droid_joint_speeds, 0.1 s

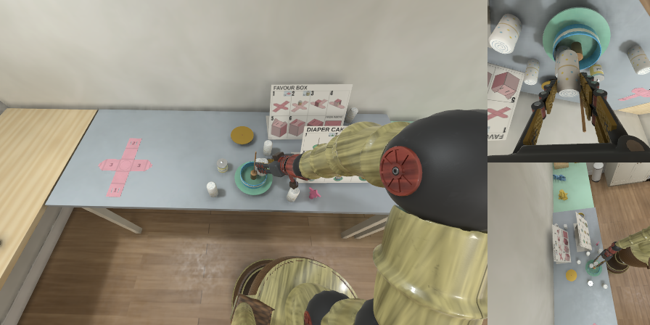R joints -21 2 32 121 -69 -22 40, 490 276 1045, 36 50 -79, -81 58 0, 43. Torso joints 303. Base. Camera 41 216 1779, 49 17 -85, 33 -94 0

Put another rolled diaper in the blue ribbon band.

[-0.01, 0.05, 0.45, -0.28, 0.49, -0.10, -0.53, 0.74, 0.000, 0.000, 0.000, 0.00]
